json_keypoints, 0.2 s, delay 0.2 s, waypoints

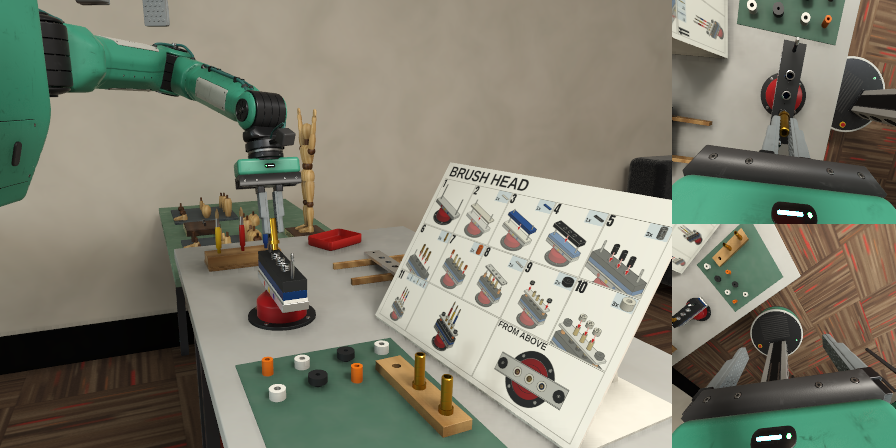R 396 -152 453, 0 0 -100, 0 -100 0, 110. L 427 326 152, 11 -26 -96, -92 -38 0, 13. Base. Camera 574 -591 381, -4 97 -24, 100 4 -1
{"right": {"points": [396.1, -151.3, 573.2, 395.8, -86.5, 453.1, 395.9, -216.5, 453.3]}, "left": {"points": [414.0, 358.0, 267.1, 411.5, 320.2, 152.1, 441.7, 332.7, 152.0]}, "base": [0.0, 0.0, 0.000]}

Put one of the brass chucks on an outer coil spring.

{"right": {"points": [395.9, -152.1, 573.1, 395.8, -87.1, 453.1, 395.8, -217.1, 453.2]}, "left": {"points": [412.8, 359.6, 261.3, 416.0, 324.1, 146.3, 434.9, 331.9, 146.2]}, "base": [0.0, -0.6, 0.000]}
